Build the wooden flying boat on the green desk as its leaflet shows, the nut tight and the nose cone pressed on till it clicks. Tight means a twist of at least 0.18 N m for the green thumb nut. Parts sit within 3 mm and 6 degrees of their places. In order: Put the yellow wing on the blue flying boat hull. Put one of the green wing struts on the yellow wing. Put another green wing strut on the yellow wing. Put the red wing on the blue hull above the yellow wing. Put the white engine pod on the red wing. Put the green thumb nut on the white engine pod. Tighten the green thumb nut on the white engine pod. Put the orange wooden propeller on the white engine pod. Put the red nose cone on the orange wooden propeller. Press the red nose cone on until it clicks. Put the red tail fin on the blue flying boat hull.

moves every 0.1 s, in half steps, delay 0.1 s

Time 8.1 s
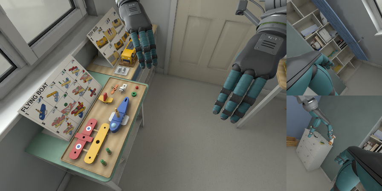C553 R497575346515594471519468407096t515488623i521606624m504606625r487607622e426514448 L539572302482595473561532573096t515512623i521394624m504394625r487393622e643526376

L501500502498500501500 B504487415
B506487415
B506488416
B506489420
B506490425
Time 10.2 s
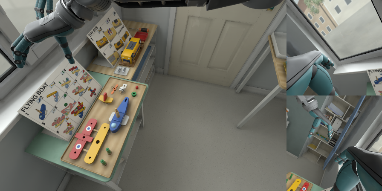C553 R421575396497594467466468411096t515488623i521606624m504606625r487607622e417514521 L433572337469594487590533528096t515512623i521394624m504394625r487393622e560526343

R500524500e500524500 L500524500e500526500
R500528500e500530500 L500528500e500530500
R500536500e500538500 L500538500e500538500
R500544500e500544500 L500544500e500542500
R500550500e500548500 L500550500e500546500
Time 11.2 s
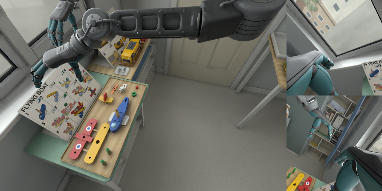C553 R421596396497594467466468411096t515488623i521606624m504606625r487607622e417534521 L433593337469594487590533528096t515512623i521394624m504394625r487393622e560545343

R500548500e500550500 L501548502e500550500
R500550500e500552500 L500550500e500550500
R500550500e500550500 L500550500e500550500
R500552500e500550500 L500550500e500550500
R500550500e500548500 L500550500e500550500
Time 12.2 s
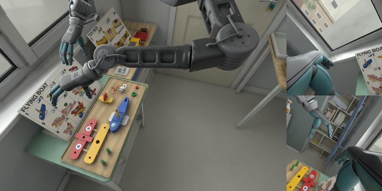C553 R421621396497594467466468411096t515488623i521606624m504606625r487607622e417559521 L433617337469594487590533528096t515512623i521394624m504394625r487393622e560570343

R500544500e500546500 L500546500e500546500
R498548501e500548500 L500548500e500546500
R500546500e500546500 L500546500e500546500
R500546500e500546500 L500546500e500546500
R500546500e500546500 L500546500e500546500
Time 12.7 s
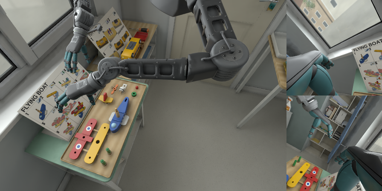C553 R421633396497594467466468411096t515488623i521606624m504606625r487607622e417570521 L433629337469594487590533528096t515512623i521394624m504394625r487393622e560581343

R499544498e500546500 L500544500e500546500
R500546500e500546500 L500546500e500546500
R500546500e500546500 L500546500e500546500
R500550500e500548500 L500548500e500548500
R500548500e500548500 L500548500e500548500
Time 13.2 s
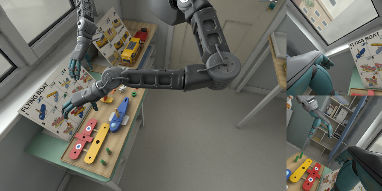C553 R421644396497594467466468411096t515488623i521606624m504606625r487607622e417582521 L433641337469594487590533528096t515512623i521394624m504394625r487393622e560593343

R500546500e500546500 L500546500e500548500
R500546500e500546500 L500546500e500546500
R500546500e500546500 L500544500e500546500
R500546500e500546500 L500546500e500546500
R500544500e500544500 L500544500e500546500
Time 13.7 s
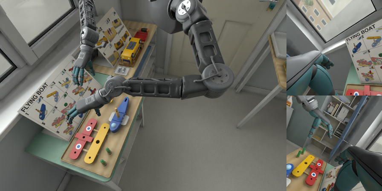C553 R421656396497594467466468411096t515488623i521606624m504606625r487607622e417594521 L433652337469594487590533528096t515512623i521394624m504394625r487393622e560605343

R500544500e500546500 L500546500e500546500
R500546500e500548500 L500546500e500546500
R500546500e500548500 L500546500e500546500
R500544500e500544500 L500544500e500544500
R500540500e500540500 L500540500e500542500
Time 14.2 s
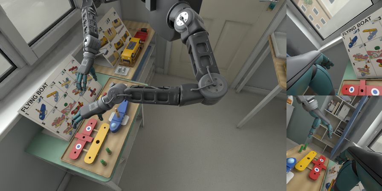C553 R421667396497594467466468411096t515488623i521606624m504606625r487607622e417605521 L433664337469594487590533528096t515512623i521394624m504394625r487393622e560616343

R500534500e500536500 L500534500e500540500
R500528500e498530501 L500528500e502534499
R500520500 L500520500e502524499
R500512500 L500512500e500514500
R500504500
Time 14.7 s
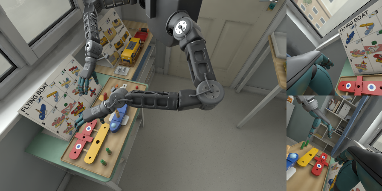C553 R421674396497594467466468411096t515488623i521606624m504606625r487607622e417613521 L433671337469594487590533528096t515512623i521394624m504394625r487393622e560625342

hold
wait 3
Rr500498500
Ri501500500m501500500r500475500
Ri502500500m502500500r501445484
Ri502500500r502442458
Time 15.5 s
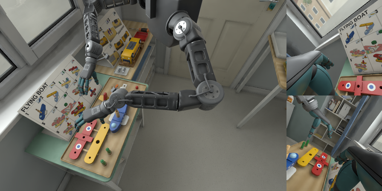C553 R421675396497594467466468411096t515488623i521606624m504606625r487599622e417614521 L433671337469594487590533528096t515512623i521394624m504394625r487393622e560626343

Rr502464447
Rr501490466
Rr501499486
Rr501500495
hold
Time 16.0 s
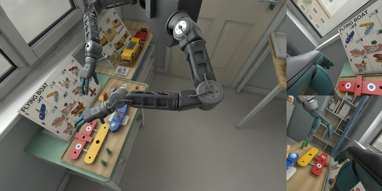C553 R421675396497594467466468411096t515488623i523606624m506606625r490541569e417614521 L433671337469594487590533528096t515512623i521394624m504394625r487393622e560626343

Lr500502501
Li501500500m501500500r500525500
Li502500500m502500500r501555484
Li502500500r502558458
Lr502536446
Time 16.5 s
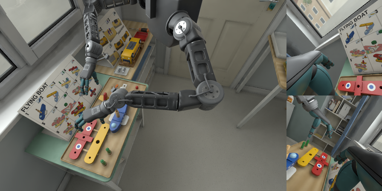C553 R421675396497594467466468411096t515488623i523606624m506606625r490541566e417614521 L433671337469594487590533528096t515512623i522395624m505394625r488424620e560626343

Lr501510465
Lr501501486
Lr501500496
L500504497499502498500t500494501i500509501m500507500
L497518487498510494500t500488501i500515501m500512500
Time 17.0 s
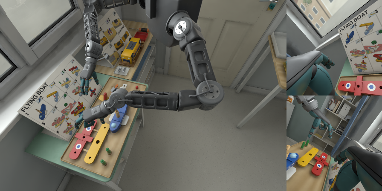C553 R421675396497594467466468411096t515488623i523606624m506606625r490541566e417614521 L433671337469594487590533528096t515512623i523394624m506394625r490459568e560626343

L493534477495520488500t500486501i501513500m500512500
L490548467494528484500t500488500i501504500m500512500
L490554464491532481500t500494500i500504500m500505500
L488556462491534481500t500496500m500505500
L488556462491534481500t500493500i500505500m500502500r500500499
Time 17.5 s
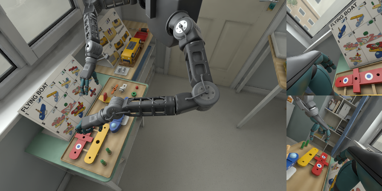C553 R421675396497594467466468411096t515488623i523606624m506606625r490541566e417614521 L431680331477597488596524511070t515495624i524410625m506411625r490459566e556627342

L488558462491534481500t500499500i500501500m500501500r500501500
L488558462490534479500m500501500
L490556464490536479500
L490554467490534482500
L493550474492524488500
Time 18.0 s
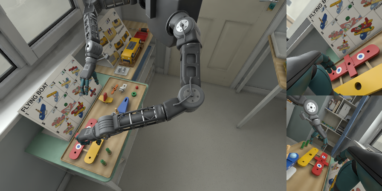C553 R421675396497594467466468411096t515488623i523606624m506606625r490541566e417614521 L429694322490598485598507481065t515493624i524413625m506413625r490460566e543632344

L495544485496514493500
L500528494
L500512497499502498500
hold
hold
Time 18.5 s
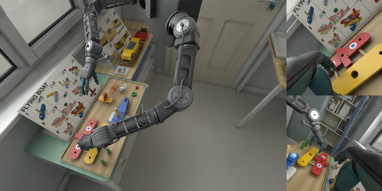C553 R421675396497594467466468411096t515488623i523606624m506606625r490541566e417614521 L428703318494598484595501469065t515493624i524413625m506413625r490460566e535636347

hold
L500510500
L500520500
L501526502
L501526502
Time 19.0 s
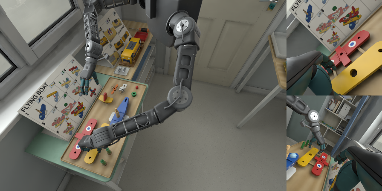C553 R421675396497594467466468411096t515488623i523606624m506606625r490541566e417614521 L428705318494598483595500468065t515493624i524413625m506413625r490460566e534637347

L500524500
L500520500
L500512500
hold
hold
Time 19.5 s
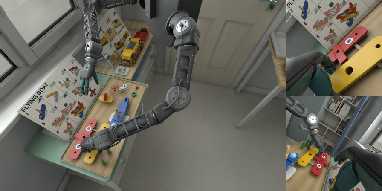C553 R421675396497594467466468411096t515488623i523606624m506606625r490541566e417614521 L428710318494598483595500468065t515493624i524413625m506413625r490460566e533639348

Lm501499500
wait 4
L501502502
Lt500494500i500506500m500506500
Lt500488500i500512500m500512500
L500502500i500511500m500512500
Lt500496500i500502500m500502500
Lt501485498i499506499m499504499r500499498
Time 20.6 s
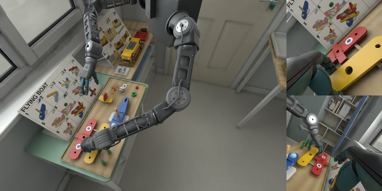C553 R421675396497594467466468411096t515488623i523606624m506606625r490541566e417614521 L428710318494598483595501469049t515486624i524422626m507421625r490460566e534639348

Lt502471493i499513498m499511497r500500497
Lt503464490i498518497m499516496
L500492500t503467490r500500497
L500482500t503466490i498521496m499518495r500500497
L500470500t503469491i499519496m500517495r500500497
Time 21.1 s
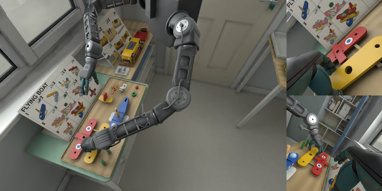C553 R421675396497594467466468411096t515488623i523606624m506606625r490541566e417614521 L429710318494598483595500468046t515482624i523421625m506421625r490460562e534639348

L500468500t503472493i499518497m500515497r500500497
L500470500t502475494i499514497m500512497
L499476498t502478495i499512498m500511498r500499497
L499484498t501480496i499511498m500509498
Lt501482497
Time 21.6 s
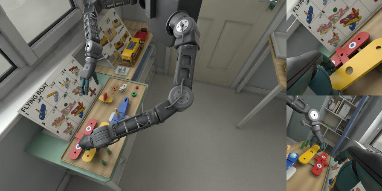C553 R421675396497594467466468411096t515488623i523606624m506606625r490541566e417614521 L429703318494598483595500469046t515483624i523422625m507422625r490459558e535637347

Lr499499499
hold
Lt502477495i499511498m499509498r500499499
Lt502475495i499512498m499510498r500499499
L500496503t502474494i499513498m499511498
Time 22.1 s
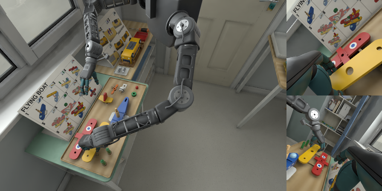C553 R421675396497594467466468411096t515488623i523606624m506606625r490541566e417614521 L429702318494598483595500469047t515484624i523422625m506422625r490458556e535636347

L502482509502508499500t502473494i499514498r500499500e503488495
L506466516502516499500e508482491
L510454523502528499500t502474494
L513452531502536499500
L513452536502542499500
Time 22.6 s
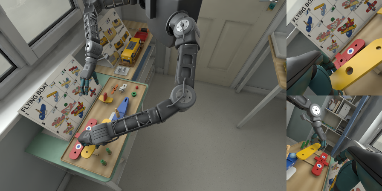C553 R421675396497594467466468411096t515488623i523606624m506606625r490541566e417614521 L430696322493599485590500456046t515484624i523422625m506422625r490457556e537634345

L514454538500542497500t502476495i499513498
L514452538500542497500
L515452535500542497500
L514454538502542499500
L514456541503542497500
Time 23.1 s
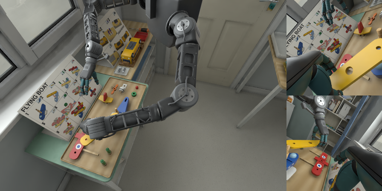C553 R421675396497594467466468411096t515488623i523606624m506606625r490541566e417614521 L433684331489599488568498427046t515484624i523422625m506422625r490457556e537631344

L515462542502542496500t502477495i499512498m500510498
L515468545500542497500
L517476547500542497500
L518482548502542496500e487492501
L519488552502542496500e490492501
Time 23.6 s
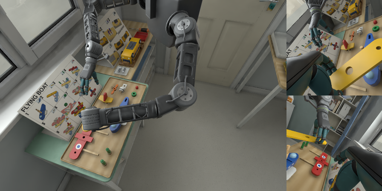C553 R421675396497594467466468411096t515488623i523606624m506606625r490541566e417614521 L437676342487599493538498407047t515484624i523422625m506422625r490457556e535629344

L519494555500540497500
L520498557500540497500
L521500558502542496500
L521500558502542496500
L519500558502542499500
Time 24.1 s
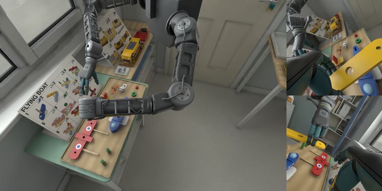C553 R421675396497594467466468411096t515488623i523606624m506606625r490541566e417614521 L442675357488599498502498400047t515484624i523422625m506422625r490457556e533629344

L519502558502542499500
L519508552500540497500
L514522538500530497500
L507534523500518497500
L502528509
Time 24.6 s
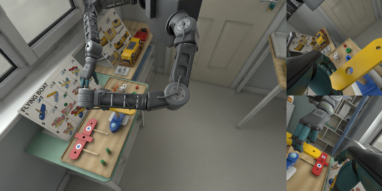C553 R421675396497594467466468411096t515488623i523606624m506606625r490541566e417614521 L447677369489599502471499404047t515484624i523422625m506422625r490457556e529631346

hold
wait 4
L500498500
hold
hold
hold
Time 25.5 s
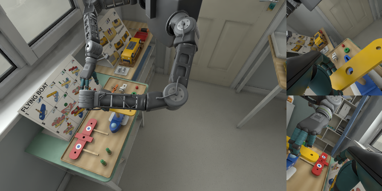C553 R421675396497594467466468411096t515488623i523606624m506606625r490541566e417614521 L447680370489599502470499405047t515484624i523422625m506422625r490457556e529632347

L500506500501502502500
L500512500504502502500
L500520500
L500522500
L500526500
L500526500
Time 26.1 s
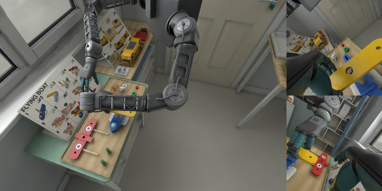C553 R421675396497594467466468411096t515488623i523606624m506606625r490541566e417614521 L447683370489599504469501405047t515484624i523422625m506422625r490457556e529634347

L500524500
L500520500
L500512500
Le503494497
hold
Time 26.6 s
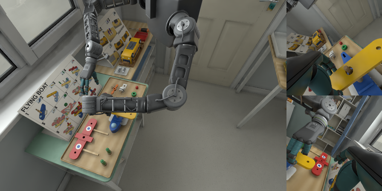C553 R421675396497594467466468411096t515488623i523606624m506606625r490541566e417614521 L447689370489599504469501405047t515484624i523422625m506422625r490457556e529636348

hold
hold
L500506500
L500514500
L500524500
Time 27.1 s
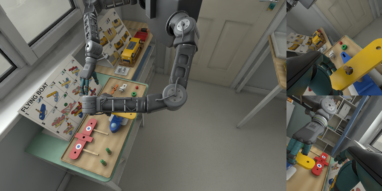C553 R421675396497594467466468411096t515488623i523606624m506606625r490541566e417614521 L447689370488599504469500405047t515484624i523422625m506422625r490457556e529635347

L500532500
L500540500
L500542500
L500540500
L500532500
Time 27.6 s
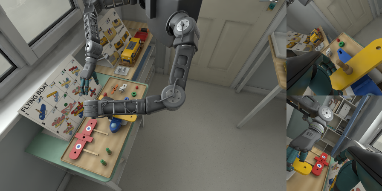C553 R421675396497594467466468411096t515488623i523606624m506606625r490541566e417614521 L447697370489599504469500405047t515484624i523422625m506422625r490457556e528638349

L501520502
L501508502
L501502502
hold
L499502498
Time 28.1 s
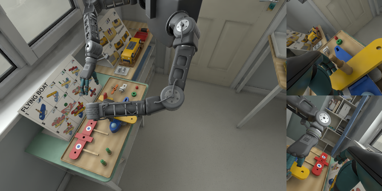C553 R421675396497594467466468411096t515488623i523606624m506606625r490541566e417614521 L447702370489599504469500405047t515484624i524422625m506422625r490457556e528639350

L499502496
hold
hold
L500502500
L501506502
